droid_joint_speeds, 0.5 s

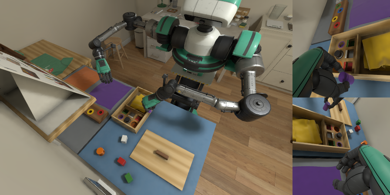R joints 91 104 -87 106 122 -67 -62, 379 -439 949, 0 -1 -100, 56 83 -1, 21, tips 15 29 125, 21 65 126, 4 65 125, -13 65 122, -28 67 110. L joints 82 23 -86 109 58 -60 31, 415 -114 897, -1 0 -100, -52 85 1, 9, tips 15 -29 124, 15 -62 125, 6 -45 63, -10 -43 56, -22 -41 51. Torso joints 239. Base. Camera 794 120 1534, -53 -35 -77, -52 85 -3

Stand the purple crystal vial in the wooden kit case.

[0.00, 0.00, 0.00, 0.00, 0.00, 0.00, 0.00, 0.78, 0.000, 0.000, 0.000, 0.000, 0.000, 0.000, 0.000, 0.000, 0.000, 0.000, 0.000, 0.000, 0.000, 0.000, 0.000, 0.06, -0.89, 0.01, -1.18, -0.05, 0.04, 0.06, 1.00, 0.000, 0.000, 0.000, 0.000, 0.000, 0.000, 0.000, 0.000, 0.000, 0.000, 0.000, 0.000, 0.000, 0.000, 0.000, 0.000, 0.000, 0.000, 0.000]
